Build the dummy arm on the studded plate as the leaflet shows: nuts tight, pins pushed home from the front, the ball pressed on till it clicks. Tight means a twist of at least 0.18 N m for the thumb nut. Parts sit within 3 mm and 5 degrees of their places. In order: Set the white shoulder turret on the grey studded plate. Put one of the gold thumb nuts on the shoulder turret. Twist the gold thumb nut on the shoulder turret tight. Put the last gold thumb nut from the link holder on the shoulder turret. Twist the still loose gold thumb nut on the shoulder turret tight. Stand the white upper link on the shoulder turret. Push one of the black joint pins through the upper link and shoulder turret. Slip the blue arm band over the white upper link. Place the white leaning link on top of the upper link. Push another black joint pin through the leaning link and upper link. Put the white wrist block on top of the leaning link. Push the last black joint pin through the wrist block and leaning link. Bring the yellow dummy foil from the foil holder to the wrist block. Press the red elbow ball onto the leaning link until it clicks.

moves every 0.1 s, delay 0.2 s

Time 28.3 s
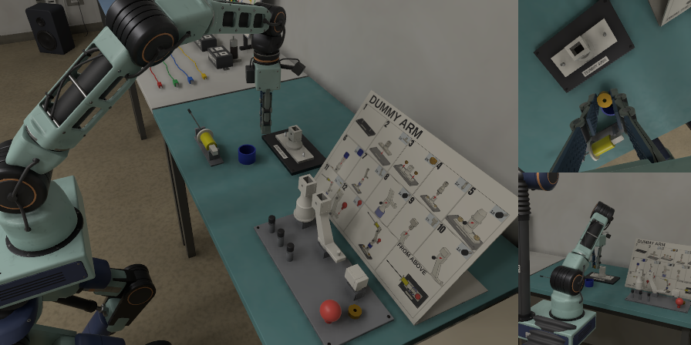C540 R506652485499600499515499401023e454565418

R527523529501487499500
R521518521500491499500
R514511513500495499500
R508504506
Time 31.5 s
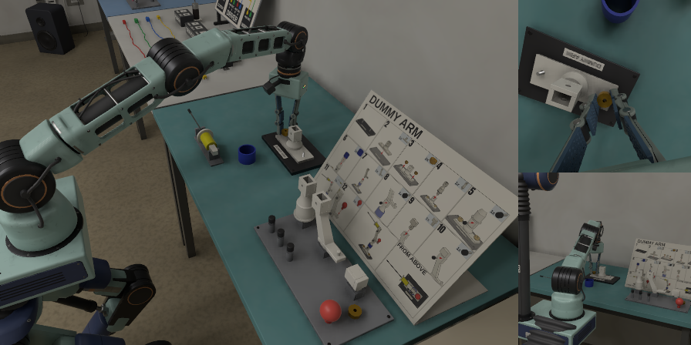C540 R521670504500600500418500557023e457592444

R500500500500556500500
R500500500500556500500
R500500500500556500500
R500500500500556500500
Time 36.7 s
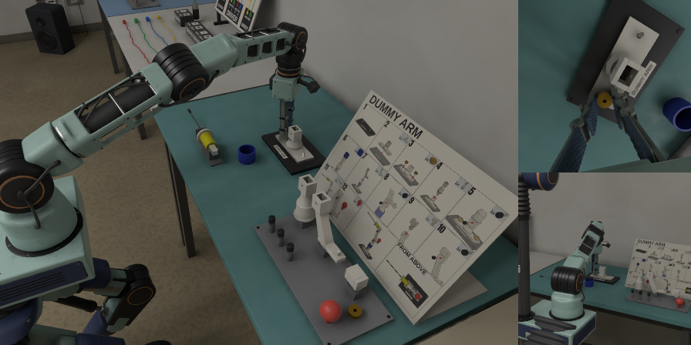C540 R521670504500600500452500412024e460594441

R500500500500556500500
R500500500500555500500
R500500500500556500500
R500500500500556500500
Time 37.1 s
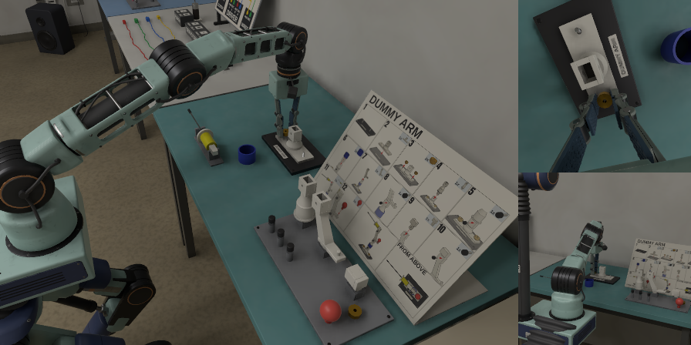C540 R521670504500600500403500477024e459592442

R500500500500556500500
R500500500500555500500
R500500500500555500500
R501500500500555500500
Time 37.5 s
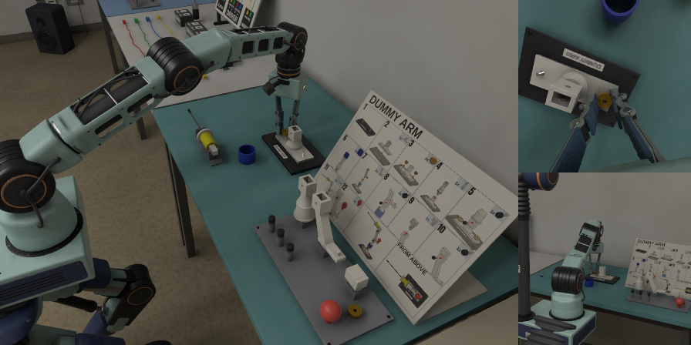C540 R521670504500600500418500557024e457592444

R501500500500556500500e499501502
R501500500500556500500
R501500500500555500500
R500500500500555500500
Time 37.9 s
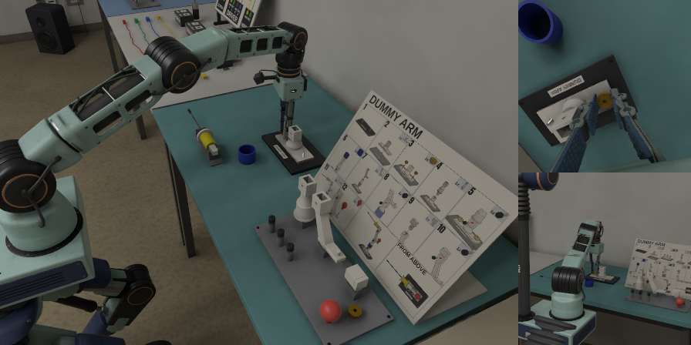C540 R521670504500600500487500599024e456592446

R500500500500555499500
R501500500500556500500
R501499500500556500500
R500499500500555500500
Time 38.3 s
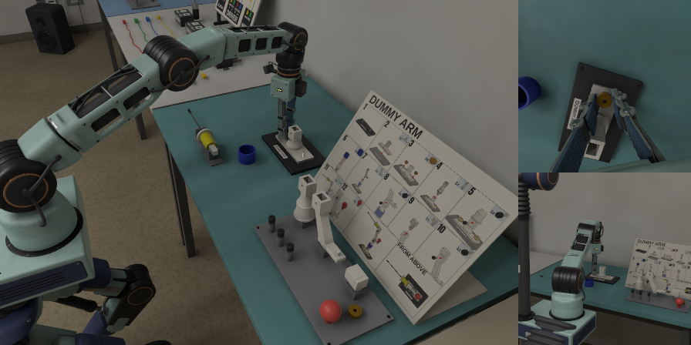C540 R521670504500600500564500577024e454591447

R500499500500555500500
R500499500499556500500
R500499500499555500500
R500499500500548500514
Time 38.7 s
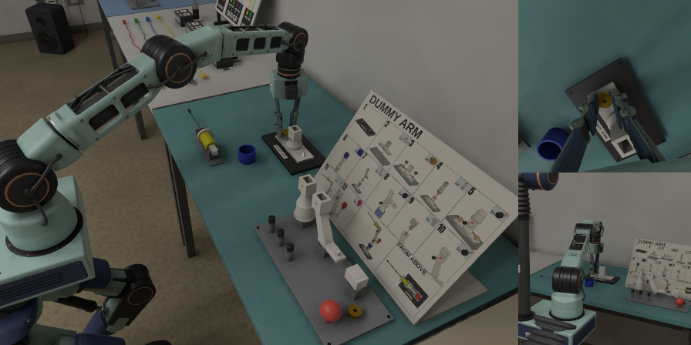C540 R521670504500600501600500505024e453591449

R500499500500509499506
R500499500500468499500
R500501499500448500500
R500501499500445500500
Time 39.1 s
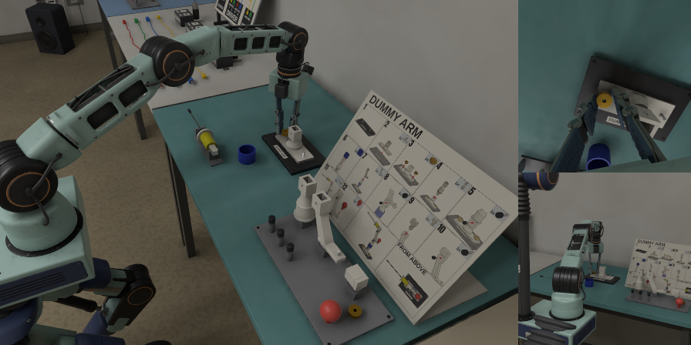C540 R521670504500600500588500452030e452591450

R500501500500445500500
R500500500499445500500
R500500500499445500500
R499500500500445500500
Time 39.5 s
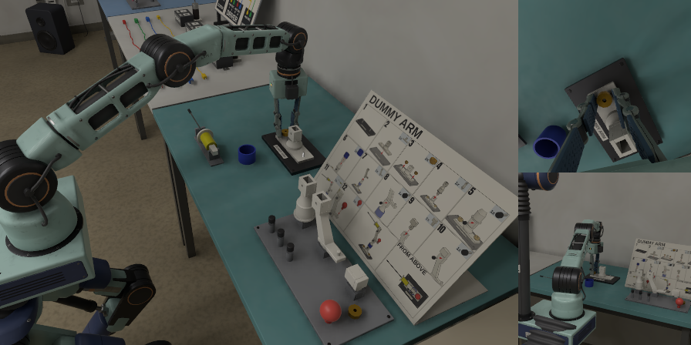C540 R521670504500600500595500530030e453591448

R500500500500445500500
R500500500500445500500
R500501500500445501500e506504493
R500500500500445500500
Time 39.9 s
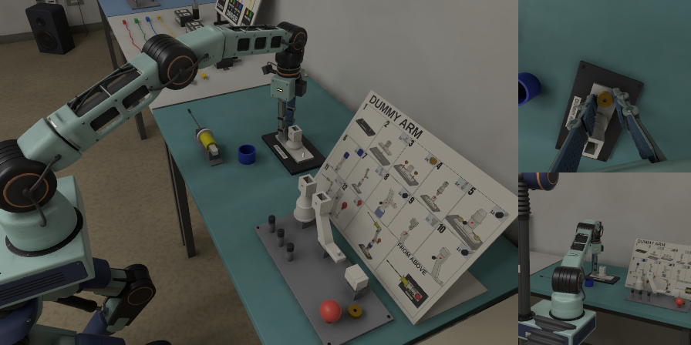C540 R521670504500600500542500591030e454591447

R500500500500444500500
R500499500500445500500
R501500499499446500500
R500500500499444500500
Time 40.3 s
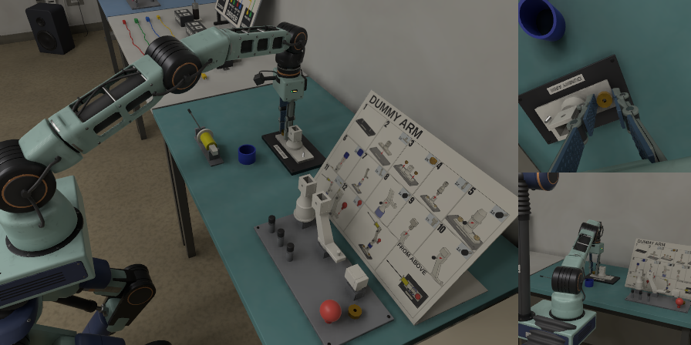C540 R521670504500600500461500592030e456591445

R499500501500444500500
R500500500500444500500
R501500500500445500500
R500500500500444500500
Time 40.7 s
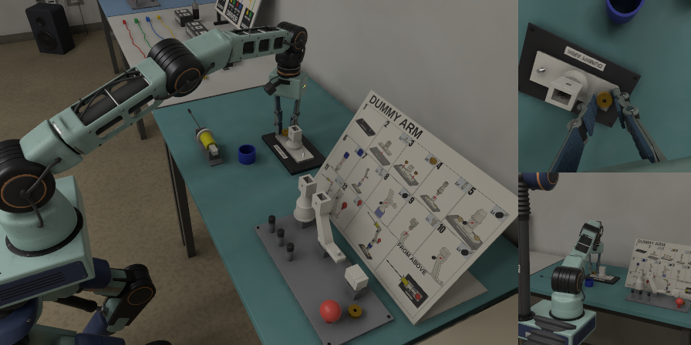C540 R521670504500600500406500534030e458592443

R500500500500444500500
R500500500500445500500
R500501500500445500500
R500500500500445500500
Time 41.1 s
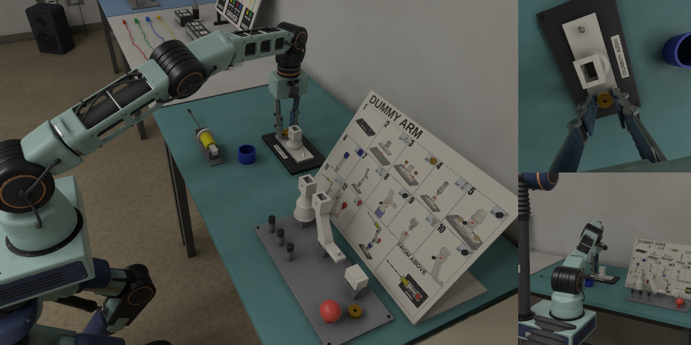C540 R521670504500600500411500454030e459593442

R500500500500445500500
R500500500500445500500
R500500500500445500500
R500500500500448500500
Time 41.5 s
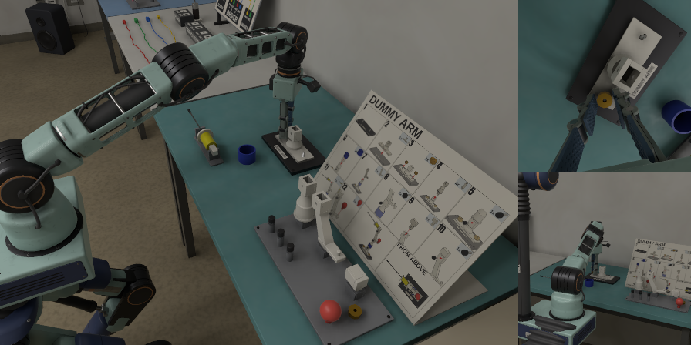C540 R521670504500600500475500403030e460594441

R500500500500467500500
hold
hold
hold
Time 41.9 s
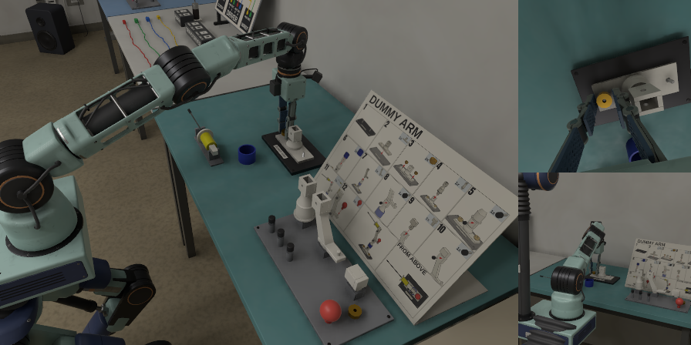C540 R521670504500600500542500409030e461595440

R500500500500523500485e501501499
R500500500500546500500
R500500500500554500500
R500500500500555500500
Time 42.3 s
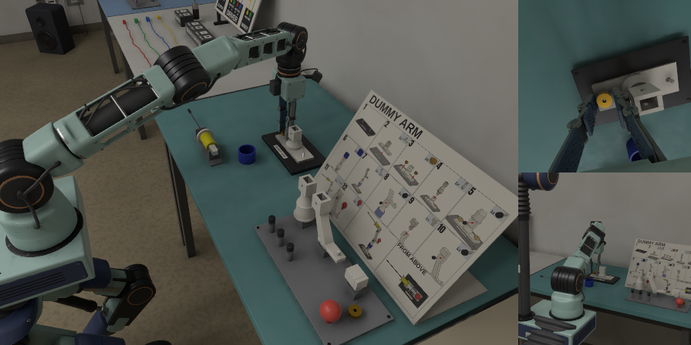C540 R521670504500600500531500405030e461595440

R500500500500556500500
R500500500500556500500
R500500500500555500500
R500500500499555500500
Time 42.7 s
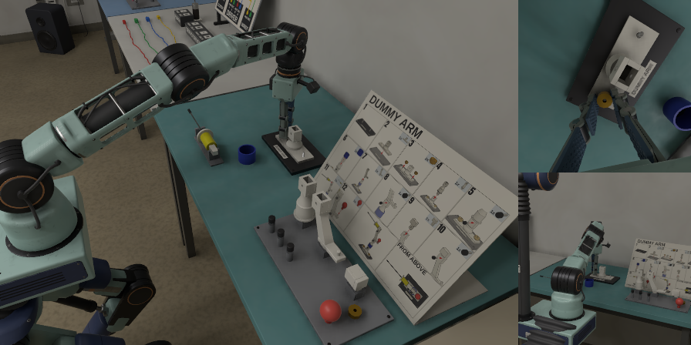C540 R521670504500600500451500413024e460594441

R500500500499555500500
R500500500500555500500
R500500500500555500500
R500500500500556500500
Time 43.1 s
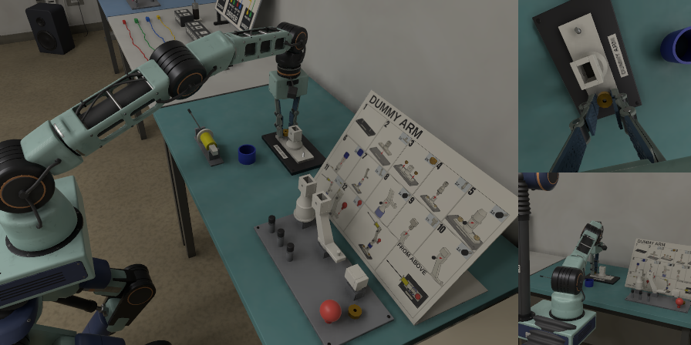C540 R521670504500600500403500477024e458593443

R500500500500555500500
R500500500500556500500
R500500500500556500500
R500500500500555500500
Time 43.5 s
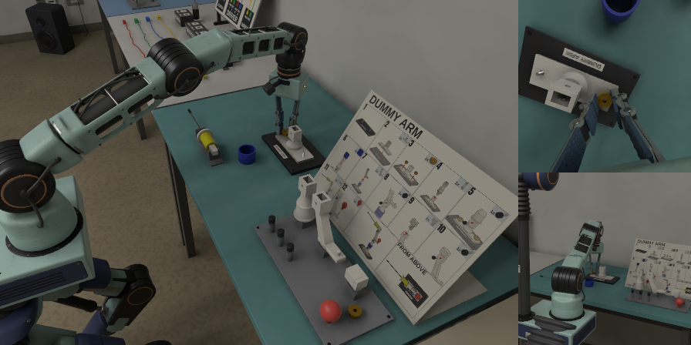C540 R521670504500600500417500556024e457592444

R500500500500555500500
R500500500500555500500e499499501
R500500500500556500500
R500500500500556500500
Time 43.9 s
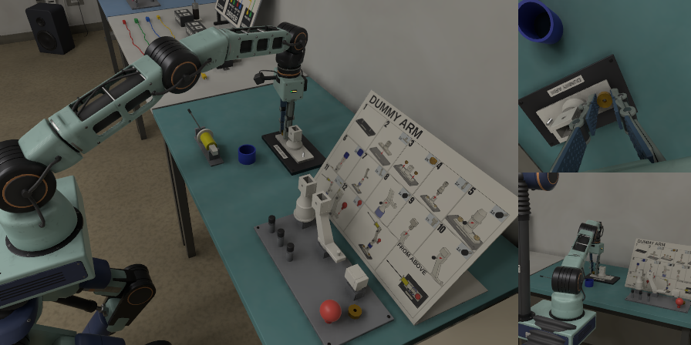C540 R521670504500600500486500599024e456592446

R500500500500555500500
R500500500500556500500
R500500500500556500500
R500500500500556500500
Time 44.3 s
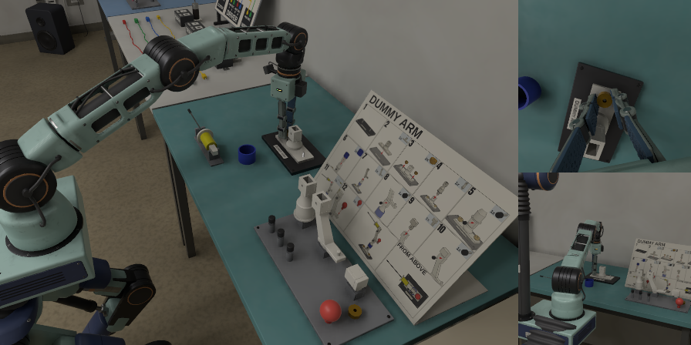C540 R521670504500600500564500577024e455591447

R500500500500555500500
R500500500500555500500
R500500500499556500500
R500500500499548500515
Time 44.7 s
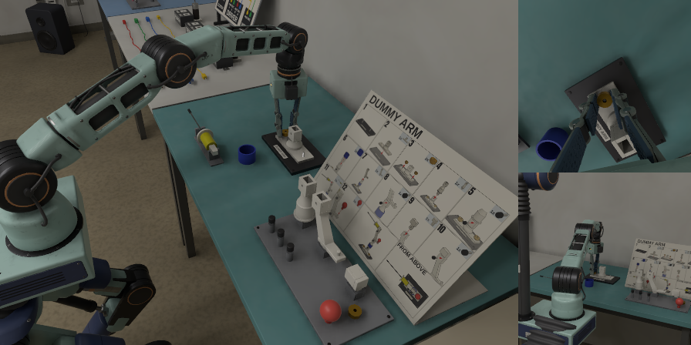C540 R521670504500600501600500505024e453591449

R500500500500509500505
R500500500500468500500
R500500499500448500500
R500500500500444500500
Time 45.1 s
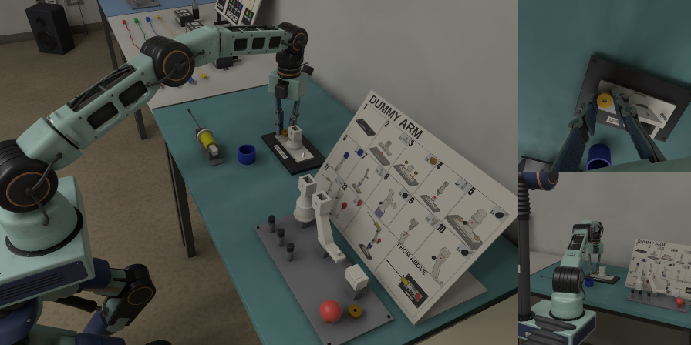C540 R521670504500600500588500452030e452591450

R500499500500444500500
R500500500500444500500
R500501500500445500500
R500500500500444500500
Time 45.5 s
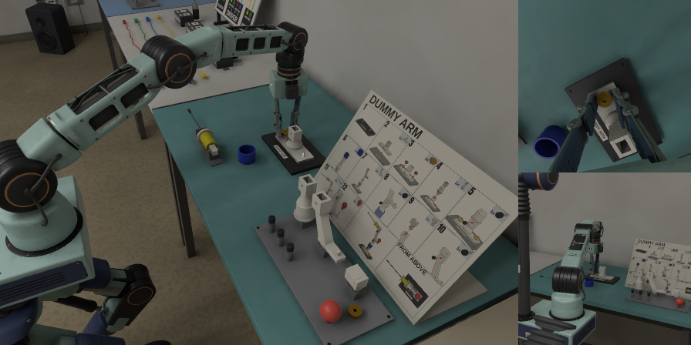C540 R521670504500600500595500530029e453591448

R500500500500445500500
R500500500500445500500
R500500500500445500500
R500500500500445500500e506502493
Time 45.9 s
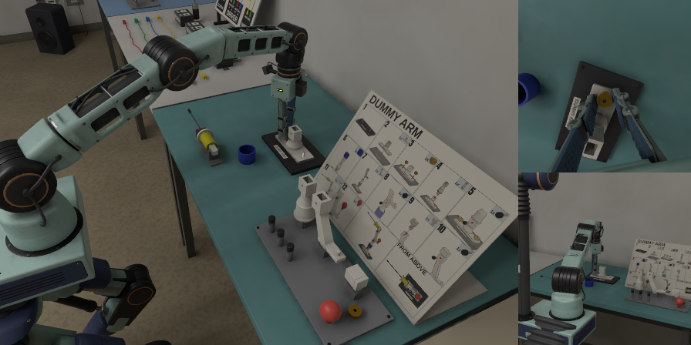C540 R521670504500600500543500590029e455591447

R500500499500445500500
R500500499500445500500
R500500500500445500500
R500500501500445500500
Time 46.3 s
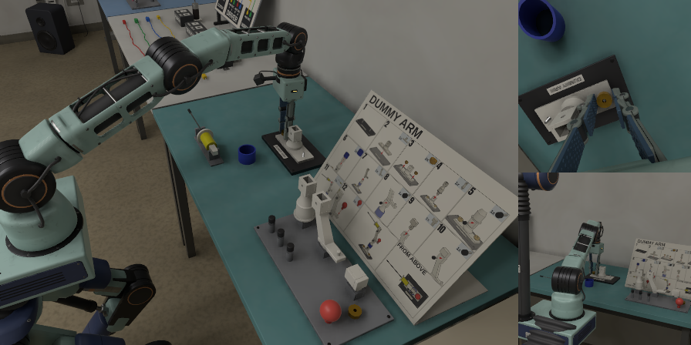C540 R521670504500600500462500592029e457592444

R500500500500444500500
R500500500500445500500
R500500500500444500500
R500500500500445500500
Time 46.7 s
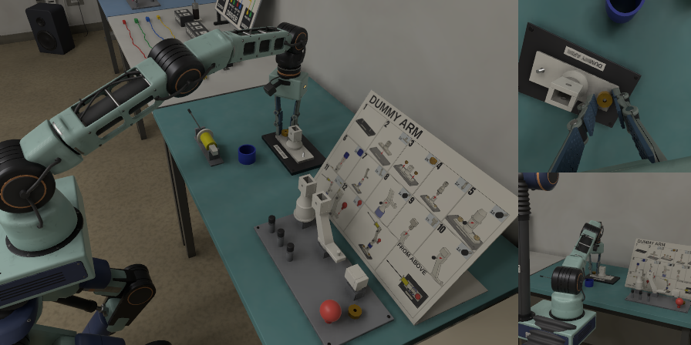C540 R521670504500600500406500535029e458592443

R500500500500444500500
R500500500500445500500
R500500500500445499500
R500500500500445499500
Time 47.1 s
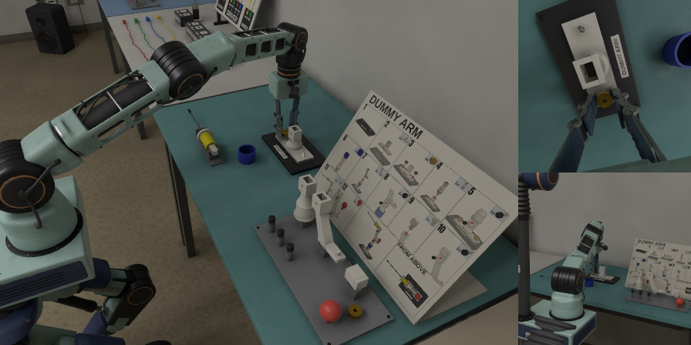C540 R521670504500600500412500453029e459593442

R500500500500444500500
R500501500499444500500
R500500500500445500500
R500499501500449500500
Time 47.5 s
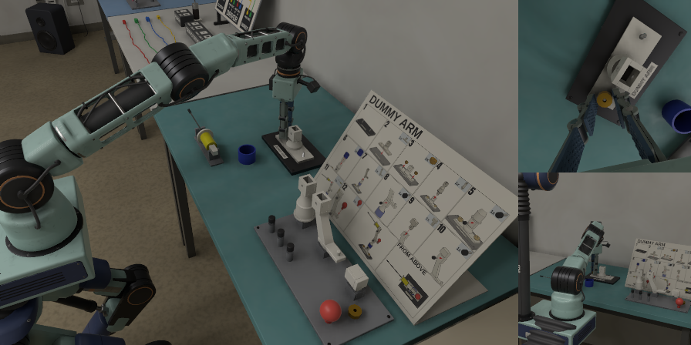C540 R521670504500600500474500403029e460594440

R501500500500467500500
hold
hold
R500500500500500500500
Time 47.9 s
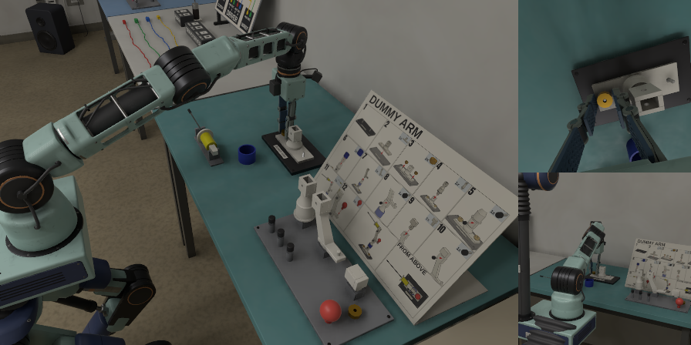C540 R521670504500600500542500409029e461595440

hold
hold
R500500500500523500486
R500500500500546500500
R499500500500555500500
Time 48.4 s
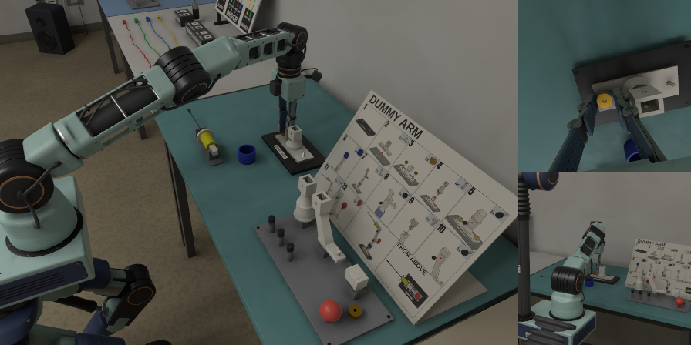C540 R521670504500600500543500410029e461595440

R500500500500556500500e499499500
R500500500500555500500
R500500500500555500500
R500500500500556500500
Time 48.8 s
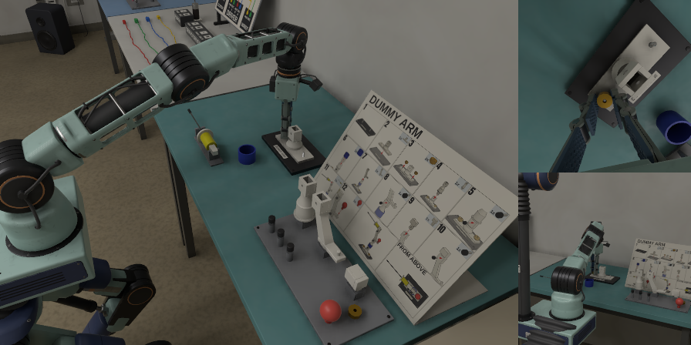C540 R521670504500600500470500405024e460594441

R500500500500556500500
R500500500500555500500
R500500500500555500500
R500500500500555500500
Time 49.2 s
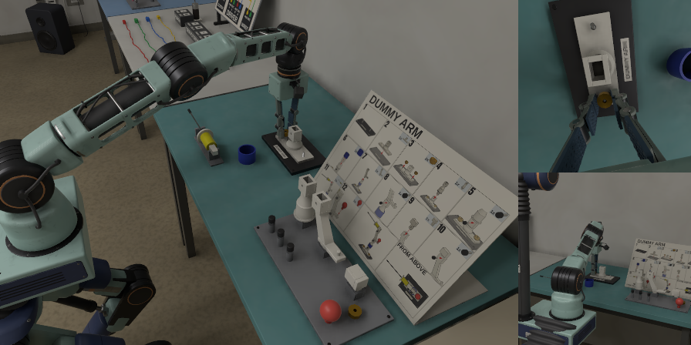C540 R521670504500600500409500458024e459593442

R500500500500555500500
R500500500500556500500
R500500500500556500500
R501500500500556500500
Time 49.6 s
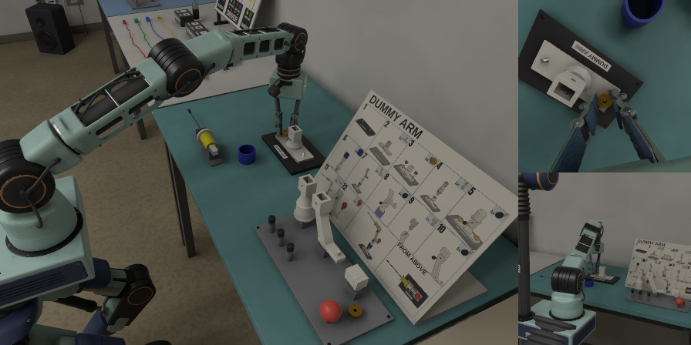C540 R521670504500600500408500538024e458592443

R501500500500555500500
R501500500500556500500
R501500500500555500500
R501500500500556500500
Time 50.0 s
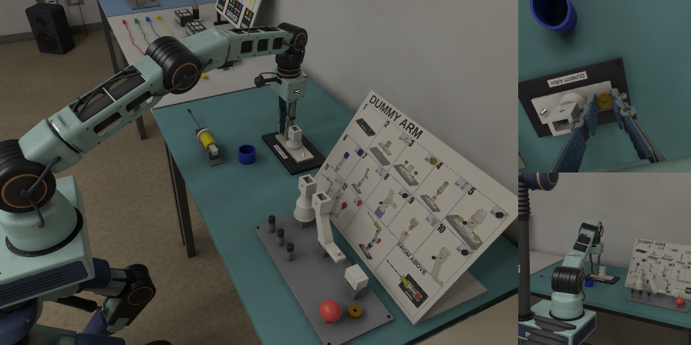C540 R521670504500600500467500594024e456591445

R501500500500555500500
R501500500500555500500
R501500500500556500500
R501500500499556500500e497501502
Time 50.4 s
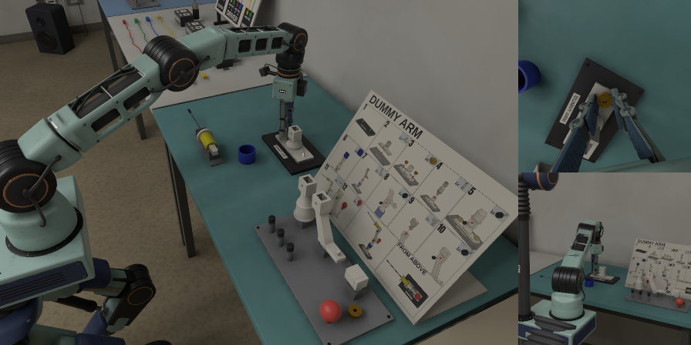C540 R521670504500600500547500589024e455591447

R501500500499555500500
R500500499500555500500
R500500499500555500500
R500500499500556500500
